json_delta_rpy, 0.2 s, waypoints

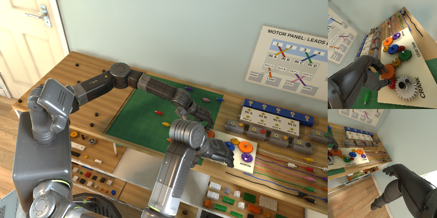R 566 -217 322, 0 0 -100, 100 0 0, 96, tips 15 -12 123, 21 106 124, 4 106 125, -13 107 122, -28 104 102. L 709 114 63, 9 -3 -100, -96 26 -9, 20, tips 15 -30 125, 24 -64 125, 6 -64 126, -10 -40 66, -22 -40 59. Base. Camera 268 -631 1058, 21 66 -72, 96 -27 4

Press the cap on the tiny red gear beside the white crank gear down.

{"right": {"position": {"x": -0.3, "y": 0.1, "z": 1.3}, "rotation": {"roll": 0.0, "pitch": -0.2, "yaw": 0.0}}, "left": {"position": {"x": -8.0, "y": 2.2, "z": 0.7}, "rotation": {"roll": 0.7, "pitch": 2.2, "yaw": 0.0}, "grip": 0.23, "thumb": {"thumb_x": 2.1, "thumb_y": 2.5, "thumb_z": 0.8}, "index": {"index_x": 0.0, "index_y": 0.5, "index_z": 0.0}, "middle": {"middle_x": 0.0, "middle_y": 0.8, "middle_z": 0.0}, "ring": {"ring_x": 0.0, "ring_y": 0.0, "ring_z": -0.3}, "little": {"little_x": 0.2, "little_y": 0.0, "little_z": -0.2}}, "base": {"forward": 0.3, "left": -0.3, "turn_left": 0.0}}
